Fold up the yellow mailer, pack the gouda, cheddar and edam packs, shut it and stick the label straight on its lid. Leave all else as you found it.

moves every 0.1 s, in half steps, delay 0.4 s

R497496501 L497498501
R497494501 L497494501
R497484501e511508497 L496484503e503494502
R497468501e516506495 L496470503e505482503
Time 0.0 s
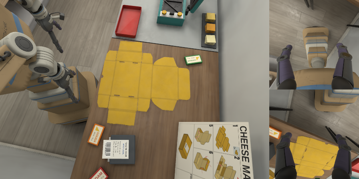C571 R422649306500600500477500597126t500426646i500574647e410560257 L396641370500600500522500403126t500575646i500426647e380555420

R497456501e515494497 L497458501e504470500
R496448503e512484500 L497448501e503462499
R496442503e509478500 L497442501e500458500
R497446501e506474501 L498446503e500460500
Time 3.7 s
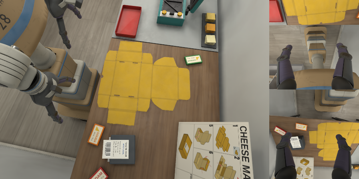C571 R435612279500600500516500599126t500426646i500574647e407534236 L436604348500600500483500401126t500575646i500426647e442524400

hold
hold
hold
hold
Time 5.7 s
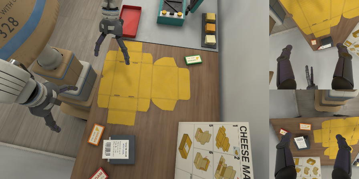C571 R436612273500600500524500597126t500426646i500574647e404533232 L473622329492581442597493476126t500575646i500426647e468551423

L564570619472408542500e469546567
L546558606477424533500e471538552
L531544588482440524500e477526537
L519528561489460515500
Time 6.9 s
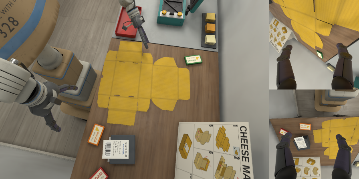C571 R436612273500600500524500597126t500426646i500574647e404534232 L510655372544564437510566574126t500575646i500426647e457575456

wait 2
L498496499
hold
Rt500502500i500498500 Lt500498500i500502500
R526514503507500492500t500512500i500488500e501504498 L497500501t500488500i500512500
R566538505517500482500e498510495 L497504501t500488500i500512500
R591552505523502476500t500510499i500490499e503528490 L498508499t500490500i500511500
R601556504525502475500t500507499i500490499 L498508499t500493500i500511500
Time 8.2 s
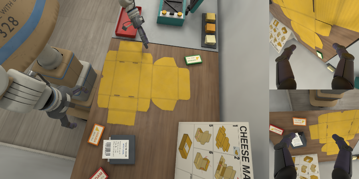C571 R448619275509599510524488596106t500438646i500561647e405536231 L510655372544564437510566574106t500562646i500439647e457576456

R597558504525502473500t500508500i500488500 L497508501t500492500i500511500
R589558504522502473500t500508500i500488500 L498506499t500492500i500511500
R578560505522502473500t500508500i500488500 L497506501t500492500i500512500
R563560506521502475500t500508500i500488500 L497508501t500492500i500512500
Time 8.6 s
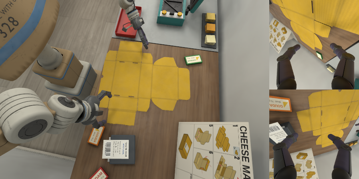C571 R469631276526593526521468592085t500446646i500547647e407549229 L510657372544564437510567574085t500554647i500452647e457577455

R552562506519504479500t500511500i500494500 L497508501t500492500i500511500
R542562507518504480500t500512500i500495500 L497506501t500489500i500506500
R531564506515502481500t500512500i500496500 L497506501t500488500i500504500
R520564505515502481500t500502500i500497500 L497508501t500488500
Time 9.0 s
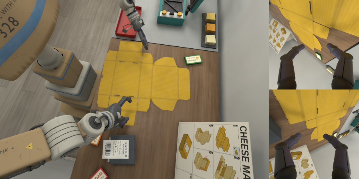C571 R489643278541581541515450585060t500456646i500533647e411564231 L510659372544564437510567574062t500544647i500466647e457579455

R510546506511502485500t500510498i500482495 Lt500494498i500511497
R503520504t500505500i500499500 L498500499t500500499i500501500
Rt500512497i500486495 Lt500498500
R497498501t500500501i500508502
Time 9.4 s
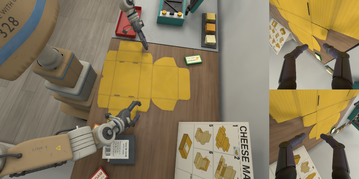C571 R499657279551570550509438578038t500470646i500525647e413579236 L510662372544564437510567574039t500531647i500476647e457580454

Ri500507502 Li500498500
hold
hold
R496494500
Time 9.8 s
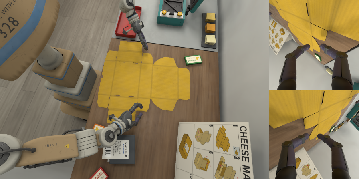C571 R500663280556564553505434575021t500479645i500516645e412586239 L510663372544564437510567574030t500526646i500479647e457581454

hold
hold
hold
Le508494491
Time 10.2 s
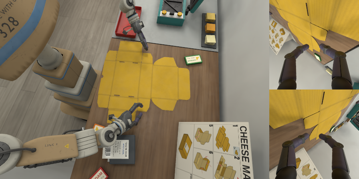C571 R500663280556564553505434575029t500477646i500522646e412586239 L510663372544564437510567574029t500523646i500477647e457581454

Le513484485
Le517478478
Le520474472
Le520472468
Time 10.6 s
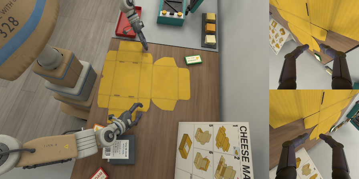C571 R500663280556564553505434575029t500477646i500522647e412586239 L510663372544564437510567574029t500523646i500477647e457581454

Le520474465
Le518478469
hold
hold
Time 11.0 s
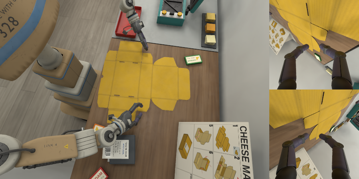C571 R500663280556564553505434575029t500477646i500522647e412586239 L510663372544564437510567574029t500523646i500477647e460576450

R497494501
hold
hold
R497518505 L497518501
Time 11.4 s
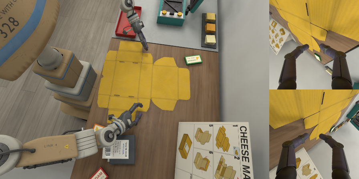C571 R500663280556564553505434575029t500477646i500522647e412586239 L510663372544564437510567574029t500523646i500477647e463572445

R498540508 L497540501e494544490
R498544508 L500544500e490554494
R496536507 L499536502e489546496
R496518503 L497518501e493528496
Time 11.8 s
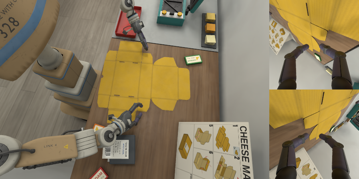C571 R500663280556564553505434575029t500477646i500522647e412586239 L510663372544564437510567574029t500523646i500477647e463572445

hold
hold
R497496501 Lt500502501
R497498501
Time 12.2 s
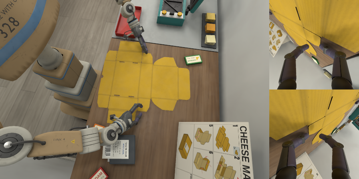C571 R500672281556564553505434575029t500477646i500522647e413592244 L510672372544564437510567574028t500523646i500477647e461581444

R497500501 Lt500503501
R497502501
hold
L497500501t500504500
Rt500498501
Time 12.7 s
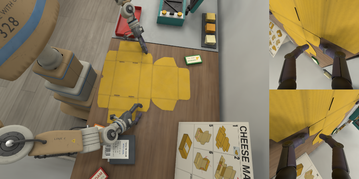C571 R500672281556564553505434575029t500477646i500522647e413593245 L510672372544564437510567574028t500522646i500477647e461582445

Rt500497501 Lt500504501
L498498499
R497498510t500496501 L496498495t500504502
R499496518 L495498488t500505501
R499496522t500496501 L493498484e498510495
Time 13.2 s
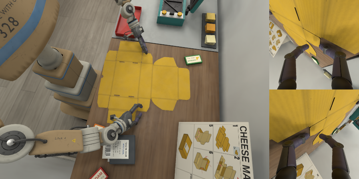C571 R500673281556564553505434575027t500478646i500522647e413593245 L510672372544564437510567574028t500522645i500477647e461582444

R500496521502498501500 L493496484t500504501e497512498
R498496512 L494496490500500500500e496510500
R497494510 L495496493e497508501
R498490508 L495490493t500501501e498506503
R497484510 L495484493t500500501e500498504
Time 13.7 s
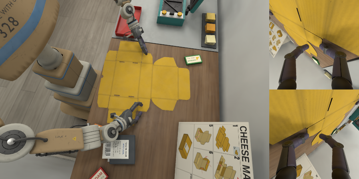C571 R501672284556564553505434575029t500477646i500522647e414593246 L510672370544564437510566574030t500524646i500477647e461582444

R496474511t500501500 L495476493t500498500e497496510
R494468515t500504499 L492470493e495496513
R490466522t500506499 L490464494t500494499e496492516
R490464531t500507499 L486462492t500493499
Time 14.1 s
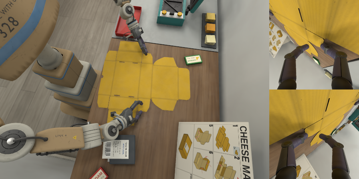C571 R501671285556564553505434575032t500473647i500522647e414592246 L509671369544564437510566575033t500527647i500477647e460583446

R487464539t500509498e505478491 L485462489t500491498
R487462548t500510498 L483462486t500490498
R485468556t500511498 L480466482t500490498
R484472562t500510498 L478470478t500491498
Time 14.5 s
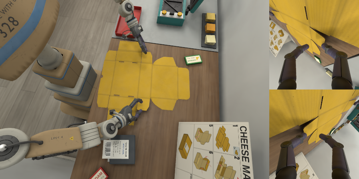C571 R500666287556564552505434575036t500470647i500522647e413589242 L508666369544564438510566575036t500530648i500477647e459581449

R486478558 L480474475
R488482553t500500501 L483478472t500499500
R493482549t500499501 L487484470t500504501
R497486546t500498501 L489488466t500505501
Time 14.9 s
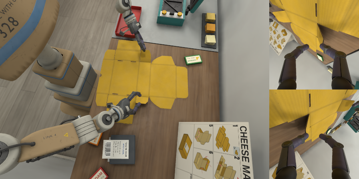C571 R498659294556564552505435575027t500479645i500522647e413584239 L506659367545564438510566575029t500523646i500477647e459577452

R499496543t500498500 L491496463
R500504541t500498500 L493504464
R500512537t500498500 L495512465e512514458
R499520534 L494518467e510512462
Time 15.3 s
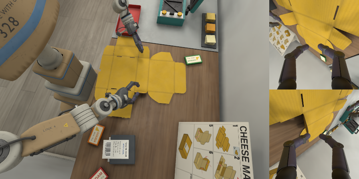C571 R496656305556564553505434575025t500481646i500522647e415584241 L503655362544564437510566574025t500520645i500477647e460576451

R501522531t500498500 L494520469
R500522528t500498500 L495522472
R501522523 L495522476
R498526520 L495524481
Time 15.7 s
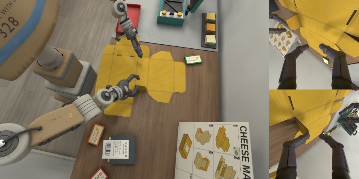C571 R497657314555564553505434575027t500479646i500522647e418585246 L501656354544564437510566574029t500523646i500477647e462578444

R498526515t500499501 L494526485
R499526511 L497524489
R498522508 L498522492
R497518505 L497518496
